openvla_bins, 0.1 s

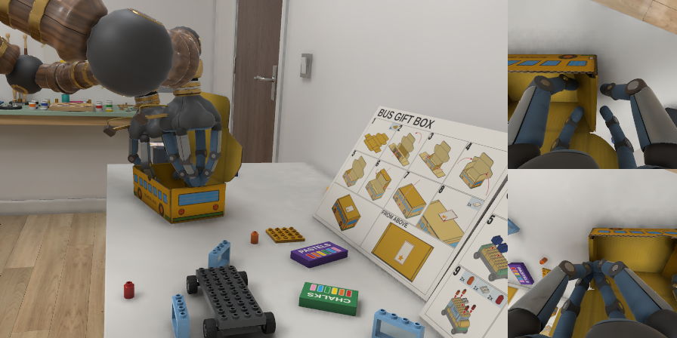R -126 20 1077, 9 98 16, 22 -18 96, 0, tips 0 -7 178, 10 1 180, 0 11 180, -9 2 179. L -236 13 1276, 14 94 31, -97 6 25, 52, tips 0 34 179, 47 -1 179, 1 -38 179, -36 0 179. Base. Camera 371, 6 -97 -23

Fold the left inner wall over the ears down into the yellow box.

128 128 128 128 128 128 0 128 128 128 128 128 128 128 128 128 128 128 128 128 128 128 128 128 128 60 128 127 128 128 128 128 128 126 128 129 128 128 128 128 128
